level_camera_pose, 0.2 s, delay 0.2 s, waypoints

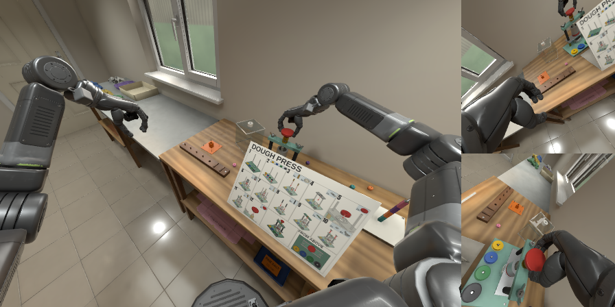R 254 388 571, 0 100 1, -64 -1 77, 46, tips 13 16 124, 24 77 125, 6 77 125, -10 43 56, -22 41 51. L -323 299 444, 0 100 0, -64 0 -77, 27, tips 15 -26 125, 24 -68 125, 6 -68 125, -10 -40 66, -21 -39 59. Base. Head -15 42. Camera 639, 0 67 74, 100 0 0
R563597393500600501436499577046t500500500i500500500m500500500r500500500l500500500 L419575361500600500436500423027t500500500i500500500m500500500r500500500l500500500 B500500500 E500500

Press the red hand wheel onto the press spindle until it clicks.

R564603392500600500437500578031t506547482i497475493m500475491 L419575361500600500436500423028m501500501l500500499
